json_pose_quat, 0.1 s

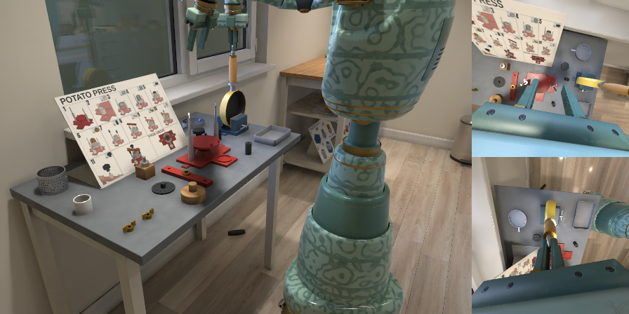R 549 -28 1114, 0 0 -100, -95 -31 0, 5. L 535 222 1146, 34 -2 -94, -5 -100 0, 46. Base. Camera -235 1191 1312, 48 -77 -42, -84 -53 1
{"right": {"position": [0.549, -0.028, 1.114], "rotation": [0.001, -0.808, 0.589, -0.001], "gripper": 0.005}, "left": {"position": [0.535, 0.222, 1.146], "rotation": [0.004, 0.985, -0.023, 0.171], "gripper": 0.046}, "base": [0.000, 0.000, 0.000]}

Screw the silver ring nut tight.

{"right": {"position": [0.550, -0.032, 1.114], "rotation": [0.001, -0.645, 0.764, -0.001], "gripper": 0.000}, "left": {"position": [0.535, 0.221, 1.146], "rotation": [0.003, 0.985, -0.023, 0.171]}}
